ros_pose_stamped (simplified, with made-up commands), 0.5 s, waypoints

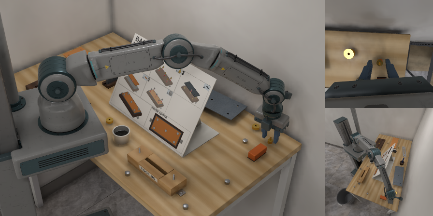R 741 -229 27, 14 6 -99, 43 -90 1, 35. Base. Camera -165 -1284 1202, 33 72 -62, 91 -41 0
pose: {position: {x: 0.7412, y: -0.2285, z: 0.0269}, orientation: {x: -0.972, y: -0.223, z: -0.076, w: 0.015}}
gripper: {position: 0.0350}
base: {forward: 0.0000, left: 0.0000, turn_left: 0.000}

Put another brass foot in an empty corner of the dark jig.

pose: {position: {x: 0.7411, y: -0.2284, z: 0.0199}, orientation: {x: -0.972, y: -0.222, z: -0.077, w: 0.014}}
